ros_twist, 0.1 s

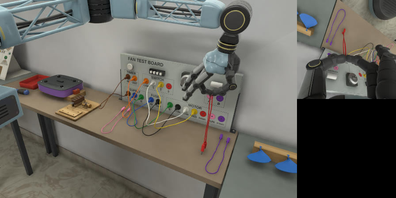R 574 -574 269, 16 12 -98, -30 95 7, 0, tips 0 -13 158, 30 94 177, 0 5 162, -30 94 176. Camera -171 -590 601, 84 29 -45, 34 -94 2

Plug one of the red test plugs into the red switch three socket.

twist: {linear: {x: -0.031, y: 0.095, z: -0.093}, angular: {x: -0.07, y: 0.07, z: 0.00}}
gripper: {position: 0.000}
thumb: {thumb_x: 0.000, thumb_y: 0.000, thumb_z: 0.000}
index: {index_x: 0.000, index_y: 0.000, index_z: 0.000}
middle: {middle_x: 0.000, middle_y: 0.000, middle_z: 0.000}
ring: {ring_x: 0.000, ring_y: 0.000, ring_z: 0.000}
